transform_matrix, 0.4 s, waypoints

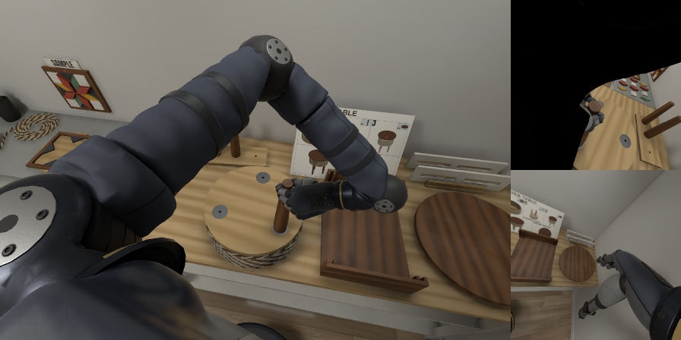R 443 -303 1450, 0 0 -100, 100 0 0, 96, tips 15 -12 123, 21 106 124, 4 106 125, -13 107 122, -28 104 102. L 423 193 1155, 33 71 -62, 91 -42 0, 0, tips 18 -37 123, 17 -56 124, 7 -43 67, -10 -40 63, -21 -39 57. Base. Head 37 52. Camera 111 45 1643, 49 37 -78, 60 -80 0
right matrix: 0.000 1.000 -0.001 0.443 1.000 0.000 0.000 -0.303 0.000 -0.001 -1.000 1.450; gripper: 0.096; thumb: 0.015 -0.012 0.123; index: 0.021 0.106 0.124; middle: 0.004 0.106 0.125; ring: -0.013 0.107 0.122; little: -0.028 0.104 0.102
left matrix: 0.260 0.907 0.330 0.423 0.564 -0.420 0.711 0.193 0.784 0.001 -0.621 1.155; gripper: 0.000; thumb: 0.018 -0.037 0.123; index: 0.017 -0.056 0.124; middle: 0.007 -0.043 0.067; ring: -0.010 -0.040 0.063; little: -0.021 -0.039 0.057
base: 0.000 0.000 0.000
head: 0.648 0.901

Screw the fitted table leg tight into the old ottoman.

right matrix: 0.000 1.000 -0.001 0.442 1.000 0.000 0.000 -0.303 0.000 -0.001 -1.000 1.450
left matrix: 0.420 0.740 0.526 0.426 0.461 -0.673 0.579 0.191 0.782 -0.001 -0.624 1.157; thumb: 0.019 -0.067 0.109; index: 0.022 -0.030 0.111; middle: 0.006 -0.045 0.063; ring: -0.010 -0.040 0.058; little: -0.020 -0.039 0.054
head: 0.647 0.901
